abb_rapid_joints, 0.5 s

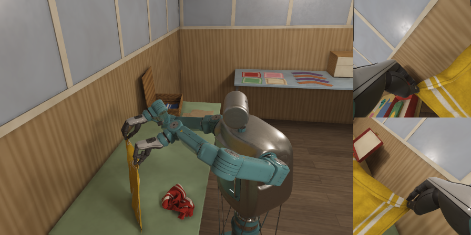R joints 87 44 -39 112 41 -93 43, 600 -250 384, 45 -1 -89, 89 -2 45, 0, tips 15 46 122, 21 56 126, 3 51 124. L joints 129 14 -94 92 55 -79 82, 608 -4 391, 45 -2 -89, -89 3 -45, 0, tips 15 -39 125, 17 -53 126, 6 -45 63. Torso joints 254. Base. Camera 765 931 1040, -31 -85 -43, -93 36 -3
T_ROB_R: MoveAbsJ [86.7,43.7,-39.1,111.8,40.7,-92.7,43.3], vmax, fine, tool0;
T_ROB_R: g_MoveTo 0.0;
T_ROB_R: Set_thumb [15.0,46.1,121.7];
T_ROB_R: Set_index [21.4,55.8,125.6];
T_ROB_R: Set_middle [2.5,50.9,123.6];
T_ROB_L: MoveAbsJ [128.7,13.6,-94.0,92.2,55.3,-78.6,82.4], vmax, fine, tool0;
T_ROB_L: g_MoveTo 0.0;
T_ROB_L: Set_thumb [15.4,-39.0,124.7];
T_ROB_L: Set_index [16.7,-52.6,125.9];
T_ROB_L: Set_middle [6.4,-44.9,63.0];
Set_torso [254.4];
Set_base [0.0,0.0,0.0];

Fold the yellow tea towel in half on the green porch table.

T_ROB_R: MoveAbsJ [92.8,41.5,-38.5,114.3,39.2,-99.2,45.6], vmax, fine, tool0;
T_ROB_R: Set_thumb [20.2,74.6,105.1];
T_ROB_R: Set_index [19.3,30.8,113.0];
T_ROB_R: Set_middle [4.4,41.5,118.2];
T_ROB_L: MoveAbsJ [133.5,16.4,-92.3,94.7,56.0,-77.9,80.5], vmax, fine, tool0;
T_ROB_L: g_MoveTo 0.4;
T_ROB_L: Set_thumb [20.2,-77.3,103.1];
T_ROB_L: Set_index [24.6,-13.2,101.1];
T_ROB_L: Set_middle [6.4,-45.0,63.0];
Set_torso [252.7];
Set_base [-0.1,0.0,0.0];
